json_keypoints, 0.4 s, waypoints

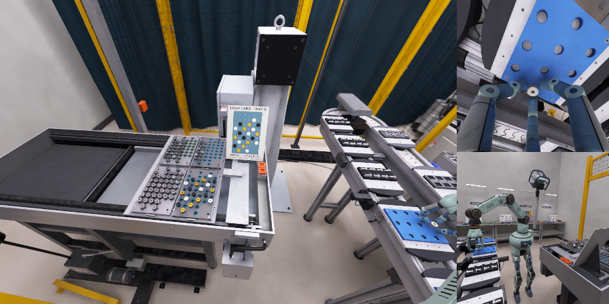R 339 -519 41, 0 0 -100, 100 -7 0, 29, tips 0 -23 147, 19 11 147, -19 11 146. Base. Camera 54 212 626, 75 1 -66, 2 -100 0
{"arm": {"points": [340.0, -519.0, 161.2, 315.2, -517.6, 41.3, 363.8, -521.2, 41.1], "thumb": [0.0, -22.5, 146.7], "index": [19.3, 11.0, 146.6], "middle": [-19.5, 11.1, 146.4]}, "base": [0.0, 0.0, 0.000]}

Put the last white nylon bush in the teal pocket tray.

{"arm": {"points": [340.2, -519.2, 161.1, 320.9, -518.2, 41.1, 358.8, -520.7, 41.0], "thumb": [0.0, -16.4, 146.8], "index": [13.8, 8.7, 146.7], "middle": [-15.4, 9.2, 146.4]}, "base": [-0.7, -0.3, 0.000]}
